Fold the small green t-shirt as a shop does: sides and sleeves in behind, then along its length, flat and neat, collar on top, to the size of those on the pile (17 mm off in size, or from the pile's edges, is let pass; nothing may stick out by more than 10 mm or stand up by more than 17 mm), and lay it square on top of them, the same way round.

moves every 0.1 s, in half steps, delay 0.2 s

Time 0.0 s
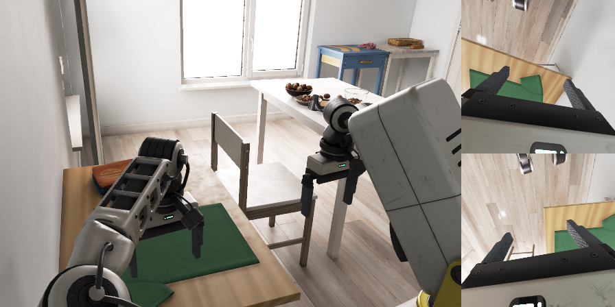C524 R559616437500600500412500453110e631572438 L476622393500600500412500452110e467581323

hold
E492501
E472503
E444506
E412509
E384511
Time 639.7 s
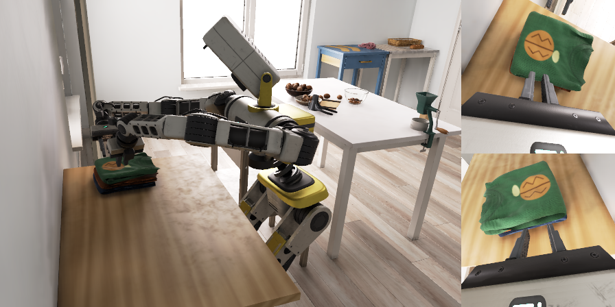C524 R388661602530565431408500460037e443627650 L411651558470584546584500555015e485592492

R542448513520516507500
R540450513518512507509
R536454511514508506500
R532458509512504504505
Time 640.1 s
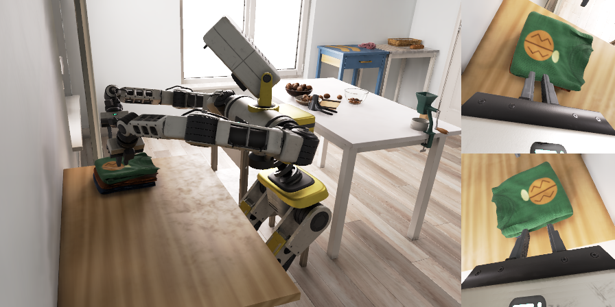C524 R397650605518577439404500471046e454618664 L411651558470584546584500555015e485592492

R526464509508502502500
R520472507506502500500
R510484504504502500500
hold
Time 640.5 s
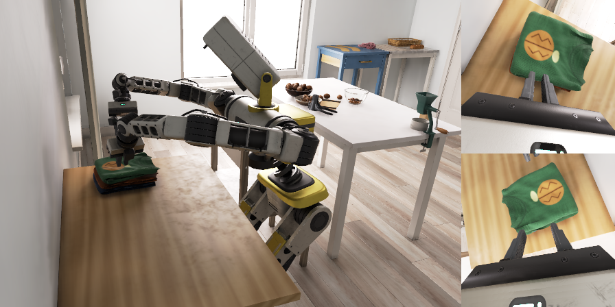C524 R403642607515582444403500474051e458613668 L411651558470584546584500555015e485592492

hold
hold
R500496502500500500503 L508490498500500500507
R502490508500500500508 L518480495502500500519
R502484512 L524474493
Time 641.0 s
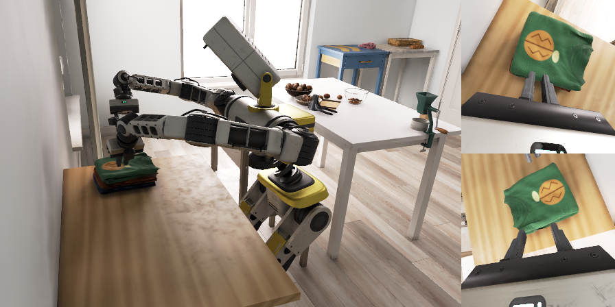C524 R403641607515582445403500474051e458613668 L411651558470584545584500555015e486591491

R502482512500500500507 L526470491500498500513
R502482512 L530466491500498502500
R502480514500500500506 L532464489502498502514
R502478514 L532464489
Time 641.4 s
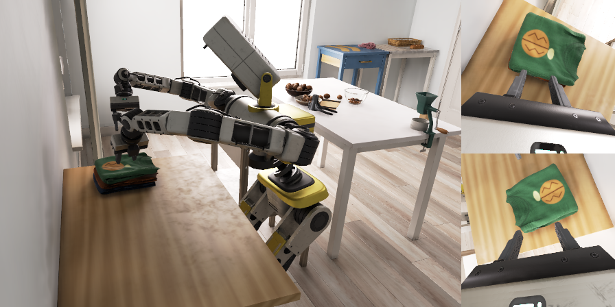C524 R404638610515582445403500474066e459612668 L416645556469583546583500556047e490585486

R502480514500500500505 L532464491502498500511
R502482512 L530466491
R502482512500500500504 L528468491502498500508
R502484510 L524474493
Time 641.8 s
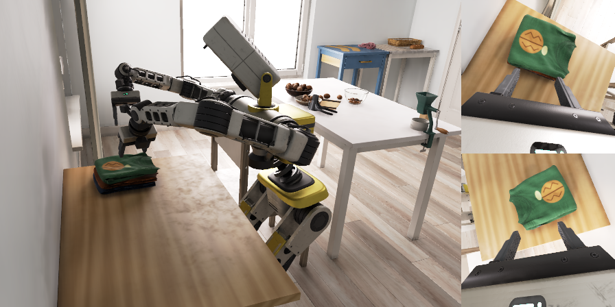C524 R404633613515582445403500474077e460611669 L423637554468582546582500557072e495578480

R502488508 L518478493
R500494504 L510488498500500500500
R500498502 L504496500
hold
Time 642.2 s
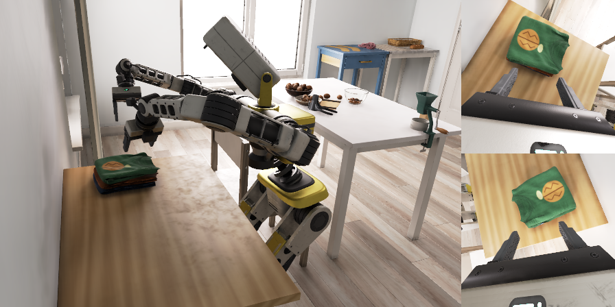C524 R405630615515582445403500474081e460611669 L428631552467582547582500558080e498575478

hold
hold
hold
hold
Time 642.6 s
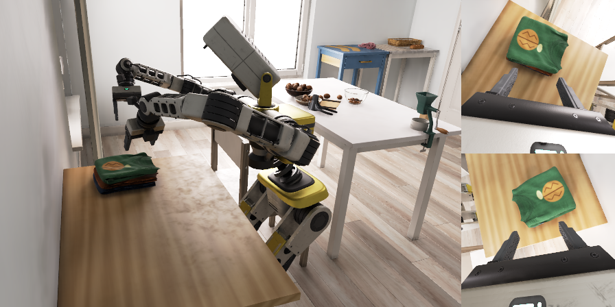C524 R405630615515582445403500474081e460611669 L428631552467582547582500558080e498575478

hold
hold
hold
hold
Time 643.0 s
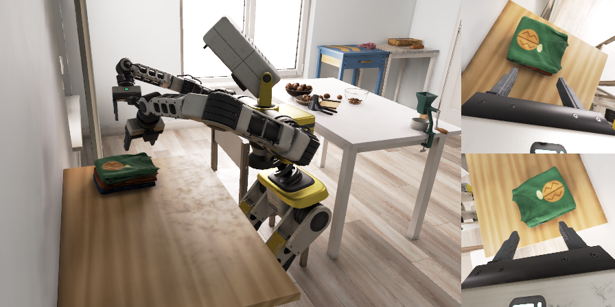C524 R405630615515582445403500474081e460611669 L428631552467582547582500558080e498575478

done
